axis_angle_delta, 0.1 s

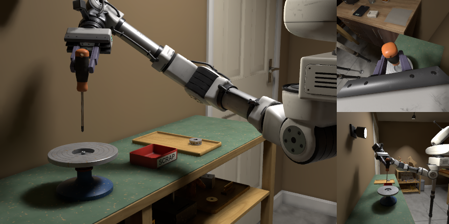R 728 201 311, -45 65 -61, 80 59 4, 33. Base. Camera -30 855 405, 60 -78 -21, -79 -61 -1

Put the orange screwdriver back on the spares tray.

position: -1.2 -3.6 0.8; rotation: -0.15 -0.97 0.19 9.3; gripper: 2.0
base: 0.0 0.0 0.0
